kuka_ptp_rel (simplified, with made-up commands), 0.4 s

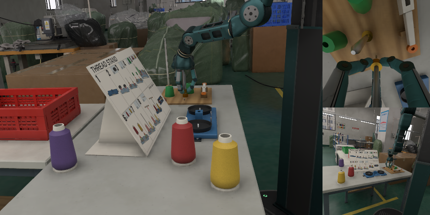R joints 63 10 70 -22 -45 -146, 243 -380 798, 0 0 -100, -6 100 0, 18, tips 0 -17 152, 15 9 152, -15 9 152. Torso joints 804. Base. Camera 941 764 1145, -43 -85 -30, -88 47 -6

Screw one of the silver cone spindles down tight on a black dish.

PTP_REL {A1 -8.06, A2 -8.29, A3 14.15, A4 3.97, A5 -4.99, A6 -6.85}
GRIP(3.9)
